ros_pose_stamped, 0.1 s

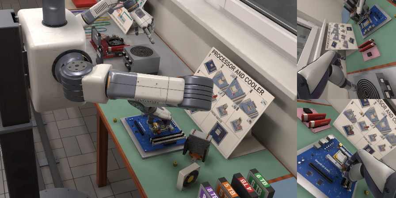R 411 -106 51, 0 -1 -100, 98 18 0, 4, tips 15 33 125, 16 59 126, 6 44 74, -10 40 66, -21 39 59. L 519 319 242, 32 12 -94, -34 94 0, 65, tips 15 7 124, 15 -101 125, 6 -44 74, -10 -40 66, -21 -39 60. Camera -166 -1168 1008, 37 74 -56, 92 -39 8
right_pose: {position: {x: 0.4106, y: -0.1062, z: 0.0507}, orientation: {x: 0.642, y: 0.767, z: -0.004, w: 0.004}}
right_gripper: {position: 0.0036}
right_thumb: {thumb_x: 0.0153, thumb_y: 0.0326, thumb_z: 0.1247}
right_index: {index_x: 0.0159, index_y: 0.0587, index_z: 0.1260}
right_middle: {middle_x: 0.0065, middle_y: 0.0437, middle_z: 0.0738}
right_ring: {ring_x: -0.0095, ring_y: 0.0403, ring_z: 0.0655}
right_little: {little_x: -0.0212, little_y: 0.0391, little_z: 0.0589}
left_pose: {position: {x: 0.5193, y: 0.3194, z: 0.2416}, orientation: {x: -0.172, y: 0.970, z: 0.030, w: 0.170}}
left_gripper: {position: 0.0645}
left_thumb: {thumb_x: 0.0152, thumb_y: 0.0073, thumb_z: 0.1241}
left_index: {index_x: 0.0152, index_y: -0.1006, index_z: 0.1253}
left_middle: {middle_x: 0.0064, middle_y: -0.0439, middle_z: 0.0744}
left_ring: {ring_x: -0.0100, ring_y: -0.0400, ring_z: 0.0659}
left_little: {little_x: -0.0211, little_y: -0.0386, little_z: 0.0598}

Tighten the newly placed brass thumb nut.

right_pose: {position: {x: 0.4106, y: -0.1062, z: 0.0507}, orientation: {x: 0.652, y: 0.758, z: -0.004, w: 0.003}}
right_gripper: {position: 0.0001}
right_thumb: {thumb_x: 0.0153, thumb_y: 0.0426, thumb_z: 0.1217}
right_index: {index_x: 0.0169, index_y: 0.0497, index_z: 0.1230}
right_middle: {middle_x: 0.0065, middle_y: 0.0436, middle_z: 0.0713}
right_ring: {ring_x: -0.0095, ring_y: 0.0403, ring_z: 0.0631}
right_little: {little_x: -0.0202, little_y: 0.0391, little_z: 0.0559}
left_pose: {position: {x: 0.5191, y: 0.3193, z: 0.2417}, orientation: {x: -0.172, y: 0.970, z: 0.030, w: 0.170}}
left_gripper: {position: 0.0644}
left_thumb: {thumb_x: 0.0152, thumb_y: 0.0074, thumb_z: 0.1241}
left_middle: {middle_x: 0.0064, middle_y: -0.0441, middle_z: 0.0738}
left_ring: {ring_x: -0.0101, ring_y: -0.0399, ring_z: 0.0657}
left_little: {little_x: -0.0208, little_y: -0.0386, little_z: 0.0599}
